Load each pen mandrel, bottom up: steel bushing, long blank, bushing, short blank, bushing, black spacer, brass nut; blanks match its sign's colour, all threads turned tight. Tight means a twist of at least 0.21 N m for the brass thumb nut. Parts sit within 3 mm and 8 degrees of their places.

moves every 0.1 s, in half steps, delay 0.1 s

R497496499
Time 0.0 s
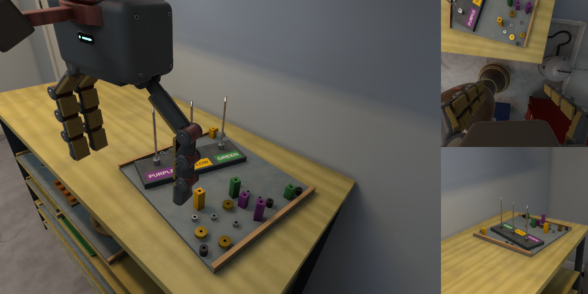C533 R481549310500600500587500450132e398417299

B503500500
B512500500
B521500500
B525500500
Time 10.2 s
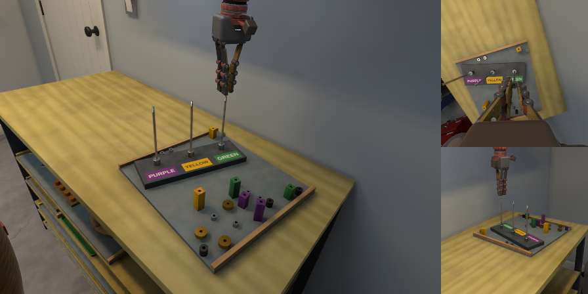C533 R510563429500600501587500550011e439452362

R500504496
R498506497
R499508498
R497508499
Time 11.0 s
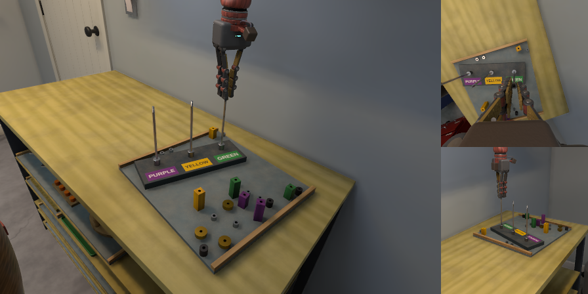C533 R510566428500600501587500550011e440454362

R497508499
R497508499
R497504499
hold
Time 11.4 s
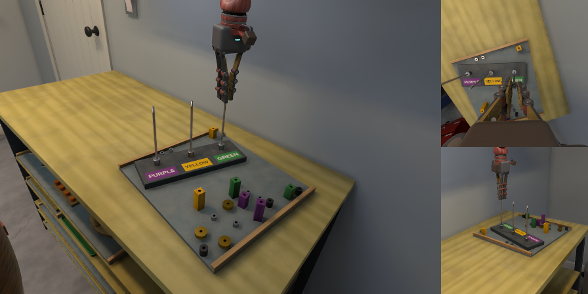C533 R510569428500600501587500550011e440455363

hold
hold
hold
hold
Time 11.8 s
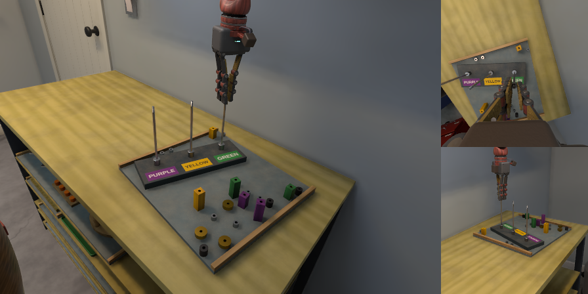C533 R510569428500600501587500550011e440455363

R496496500
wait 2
R496512497
R497532499499500498500
R497558499494500497500
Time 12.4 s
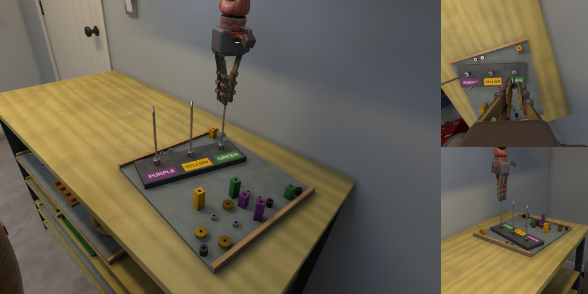C533 R510571428500600501587499550011e440455363

R496572500487500493500
R494582501479500487500
R492582502472500483500
R492580502475500484500
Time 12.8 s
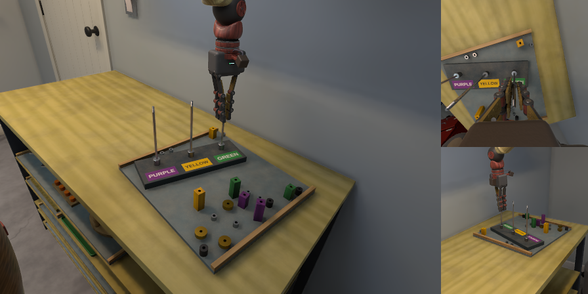C533 R510586429506599490587500550011e442463369

R494576501479500487500
R495562498
R496546497
R495530496
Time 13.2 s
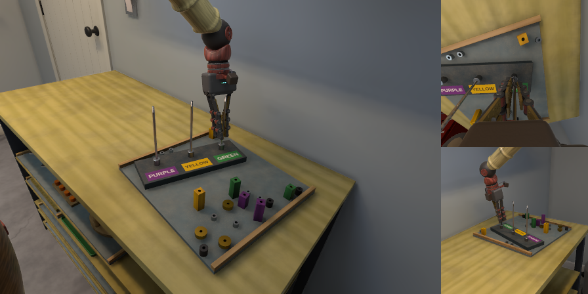C533 R510601430514596478587499550012e441476378

R495516496500500500511
R496506497
hold
R496498497
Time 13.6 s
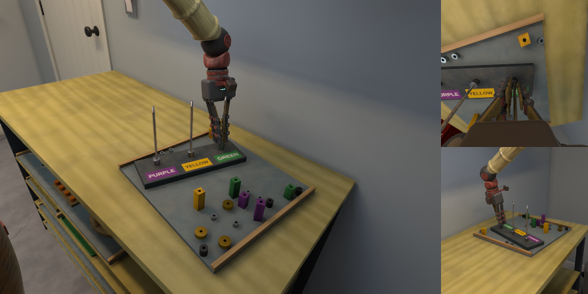C533 R509605429514597478586499550015e442479379

hold
hold
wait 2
R499476498
R499456498
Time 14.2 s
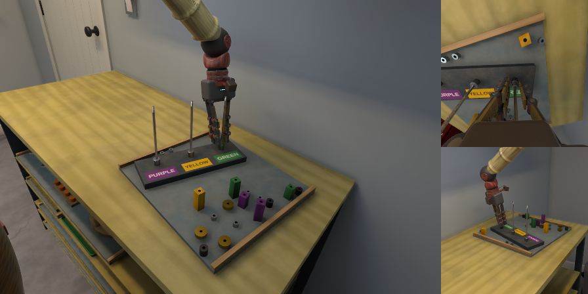C533 R509605429514597478587499550023e442479379

R500436496505500502500
R500438488510500506500
R517450468525500516500
R528470443536500524500
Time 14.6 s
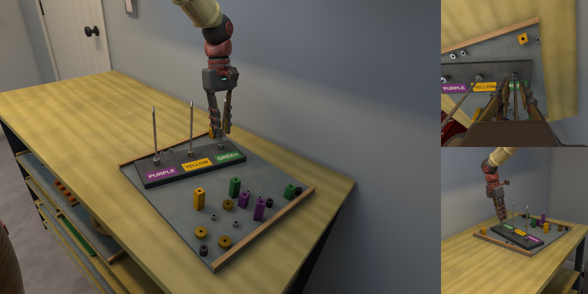C533 R509595429512597481586499550023e441471375

R537486418531500519500
R533494406518500508506
R520500395
R510500389501498502500
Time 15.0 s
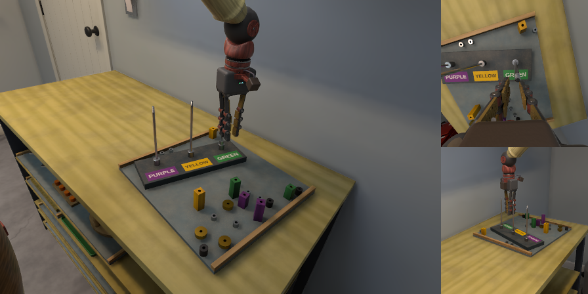C533 R516591414501600500586499550023e447463360

R505500385
R506502387
R506506403
R502510426
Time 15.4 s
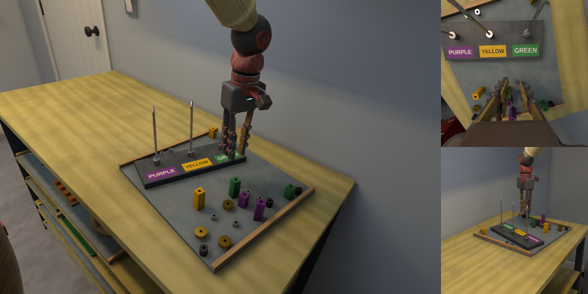C533 R518592392500600501586499551029e449457348

R500516454
R498516476
R498508492499498498500
hold
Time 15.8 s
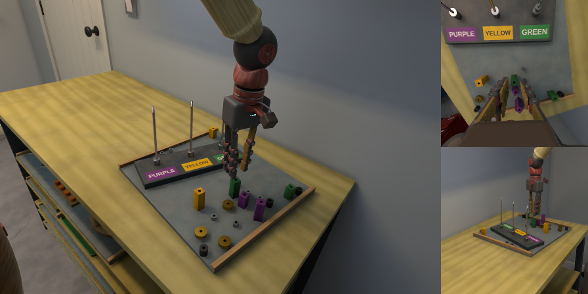C533 R519596381500600501586500551029e451456344

R497496499
hold
hold
hold
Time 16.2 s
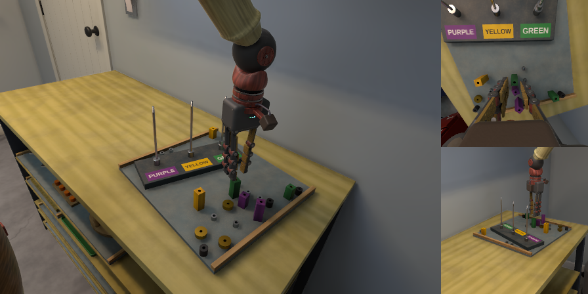C533 R519596381500600501585499552029e451456343

R497508499500502500500
R496522497
R496538497
R497544499499500498500
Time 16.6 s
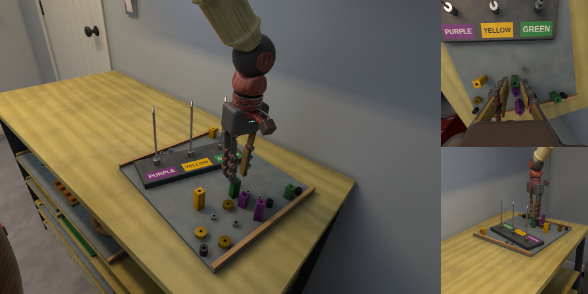C533 R519600381500600500586500551029e452458344

R497542499
R497530499500500500485
R497518499
R497510499
